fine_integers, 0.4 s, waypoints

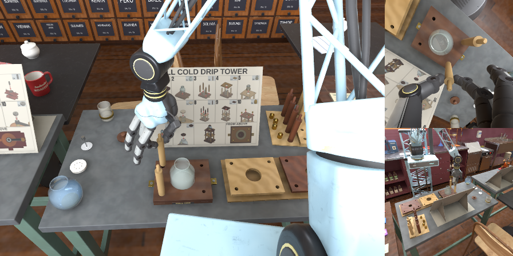R 487 332 167, -1 2 -100, -67 74 2, 15, tips 0 -20 175, 30 95 176, 0 18 177, -30 94 176. Camera -33 167 765, 70 9 -71, 13 -99 1
48668,33249,16717,11351,-29247,-329,1512,0,-2006,17487,3034,9490,17598,0,1836,17729,-3034,9449,17623

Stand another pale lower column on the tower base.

48706,33386,16239,11362,-29244,-353,52,0,111,16541,3034,9452,17614,0,-1508,16059,-3034,9411,17639
